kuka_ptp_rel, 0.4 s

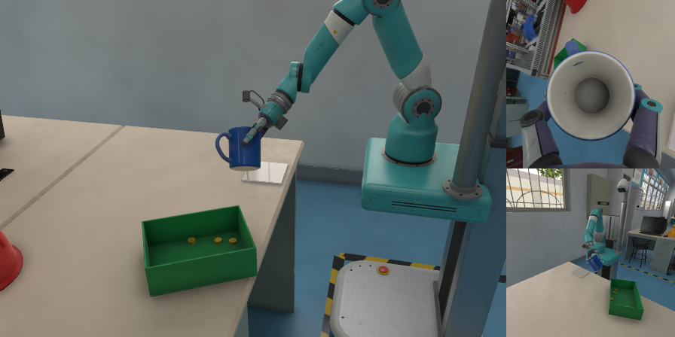R joints -16 19 126 101 40 -10, 462 238 921, 48 68 -56, 28 -72 -64, 69, tips 0 -42 122, 10 41 123, -10 42 123. Torso joints 461. Camera 169 1207 1429, 24 -84 -49, -97 -26 -3

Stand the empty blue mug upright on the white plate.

PTP_REL {A1 6.59, A2 -2.26, A3 3.15, A4 -8.88, A5 -3.50, A6 -10.22}
GRIP(54.3)
